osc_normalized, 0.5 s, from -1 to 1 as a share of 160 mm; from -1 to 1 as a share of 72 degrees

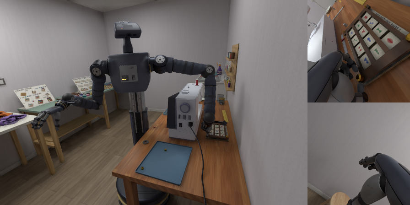R 449 -410 304, 52 -11 -85, 83 -17 53, 96, tips 15 -12 123, 21 106 124, 4 106 125, -13 107 122, -28 104 102. L 131 555 30, -5 -13 -99, 94 -33 0, 16, tips 17 -25 106, 17 -68 108, 6 -44 72, -10 -40 63, -22 -40 57. Base. Camera 1161 228 644, -95 -6 -30, -4 100 -7

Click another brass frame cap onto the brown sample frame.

[0.000, 0.000, 0.000, 0.000, 0.000, 0.000, -1.00, 0.000, 0.000, 0.000, 0.000, 0.000, 0.000, 0.000, 0.000, 0.000, 0.000, 0.000, 0.000, 0.000, 0.000, 0.000, 0.289, -0.021, 0.452, 0.000, 0.000, 0.000, 0.66, 0.000, 0.000, 0.000, 0.000, 0.000, 0.000, 0.000, 0.005, 0.008, 0.000, 0.004, 0.007, 0.007, 0.004, 0.012, 0.000, 0.000, 0.000]
